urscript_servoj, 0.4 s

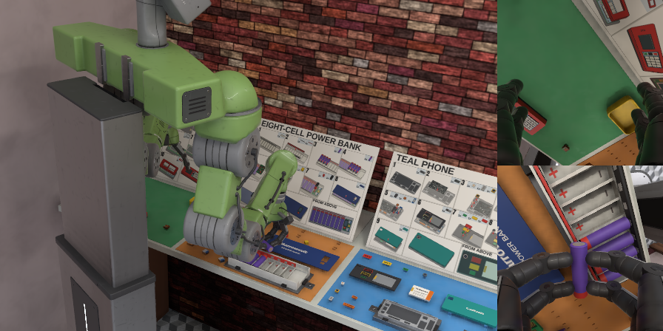R joints -28 -20 58 70 121 154 -30, 369 -12 42, -17 3 -99, -98 8 17, 12, tips 18 -15 130, 18 14 130, -18 14 130, -18 -14 130. L joints 45 -31 83 60 121 147 -127, 338 456 111, 0 0 -100, 92 -39 0, 126, tips 18 74 147, 18 -74 147, -18 -74 147, -18 74 147. Torso joints 718. Base. Camera -628 -1095 1029, 58 68 -45, 77 -64 4
servoj([-0.4936, -0.3551, 1.0114, 1.2197, 2.1162, 2.6890, -0.5215]) # right
rq_move(230) # right
set_thumb([0.018, -0.015, 0.130]) # right
set_index([0.018, 0.014, 0.130]) # right
set_middle([-0.018, 0.014, 0.130]) # right
set_ring([-0.018, -0.014, 0.130]) # right
servoj([0.7877, -0.5381, 1.4428, 1.0502, 2.1068, 2.5652, -2.2217]) # left
rq_move(0) # left
set_thumb([0.018, 0.074, 0.147]) # left
set_index([0.018, -0.074, 0.147]) # left
set_middle([-0.018, -0.074, 0.147]) # left
set_ring([-0.018, 0.074, 0.147]) # left
set_torso([0.718])
set_base([0.000, 0.000, 0.0000])

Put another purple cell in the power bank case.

servoj([-0.4508, -0.3767, 0.9454, 1.3383, 2.1157, 2.7310, -0.2769]) # right
rq_move(255) # right
set_thumb([0.018, -0.011, 0.128]) # right
set_index([0.018, 0.006, 0.127]) # right
set_middle([-0.018, 0.007, 0.126]) # right
set_ring([-0.018, -0.006, 0.127]) # right
set_base([0.000, 0.000, -0.0001])
